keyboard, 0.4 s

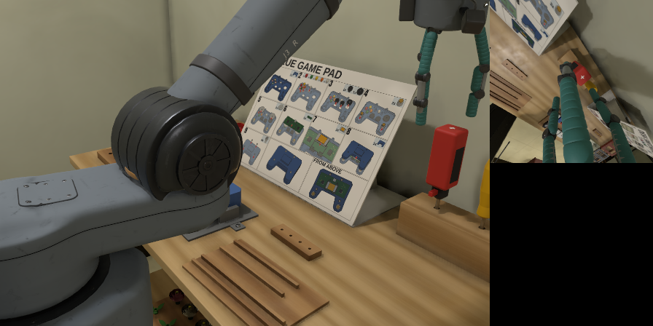R 319 222 724, 9 99 9, 76 -13 64, 84. Base. Camera 486, 0 41 91, 100 0 0

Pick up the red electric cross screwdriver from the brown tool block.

> d16 f8 s2 e2
